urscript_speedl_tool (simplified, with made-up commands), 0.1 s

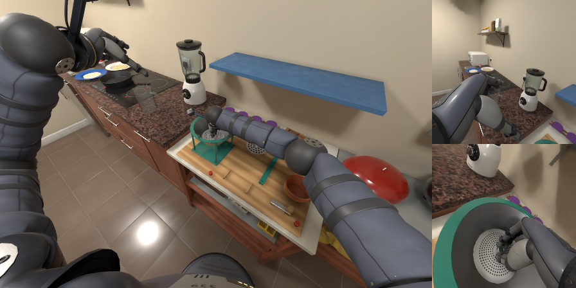R -13 501 549, -11 99 5, 25 -3 97, 9, tips 14 29 124, 23 51 125, 6 54 125, -10 43 56, -22 42 51. L -233 133 453, 40 63 66, 62 34 -70, 96, tips 15 12 123, 21 -106 124, 4 -106 125, -13 -107 122, -28 -104 102. Base. Camera 1483, 0 73 69, 100 0 0

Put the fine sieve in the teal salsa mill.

right: speedl(in_tool([0.000, 0.000, 0.000, 0.00, 0.00, 0.00]), a=5)
right: rq_move(254)
right: set_thumb([-0.014, -0.060, 0.015])
right: set_index([0.003, 0.050, 0.020])
right: set_middle([0.004, 0.020, 0.010])
right: set_ring([0.000, 0.000, 0.000])
right: set_little([0.000, 0.000, 0.000])
left: speedl(in_tool([0.000, 0.000, 0.000, 0.00, 0.00, 0.00]), a=5)
left: rq_move(0)
left: set_thumb([0.000, 0.000, 0.000])
left: set_index([0.000, 0.000, 0.000])
left: set_middle([0.000, 0.000, 0.000])
left: set_ring([0.000, 0.000, 0.000])
left: set_little([0.000, 0.000, 0.000])
set_base([0.000, 0.000, 0.00])
